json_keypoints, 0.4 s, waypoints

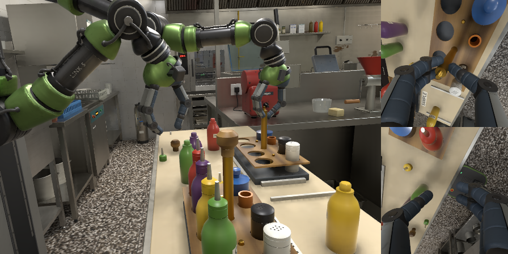R 420 -219 1106, 0 0 -100, -88 -48 0, 38, tips 0 -28 145, 12 27 147, -12 26 146. L 719 -35 1079, -28 -3 -96, 95 10 -28, 7, tips 0 14 144, 12 -10 146, -12 -12 146. Base. Camera 415 -814 1238, 9 97 -23, 99 -11 -5
{"right": {"points": [419.8, -219.0, 1226.1, 445.0, -205.1, 1106.1, 394.4, -232.8, 1106.1], "thumb": [0.0, -28.0, 145.4], "index": [11.5, 26.9, 146.7], "middle": [-11.5, 26.5, 146.4]}, "left": {"points": [752.2, -31.0, 1193.8, 732.1, -33.6, 1074.8, 705.9, -36.4, 1082.4], "thumb": [0.0, 13.9, 144.5], "index": [11.5, -9.8, 145.7], "middle": [-11.5, -11.6, 145.8]}, "base": [0.0, 0.0, 0.000]}

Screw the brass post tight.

{"right": {"points": [418.3, -219.1, 1226.6, 443.7, -205.3, 1106.6, 393.1, -233.0, 1106.5], "thumb": [0.0, -28.0, 145.5], "index": [11.5, 26.7, 146.8], "middle": [-11.5, 26.8, 147.2]}, "left": {"points": [750.2, -39.9, 1195.6, 736.3, -38.7, 1075.2, 702.9, -34.2, 1084.1], "thumb": [0.0, 18.0, 145.1], "index": [11.5, -14.9, 146.3], "middle": [-11.5, -16.3, 146.2]}, "base": [-0.1, 0.0, 0.000]}
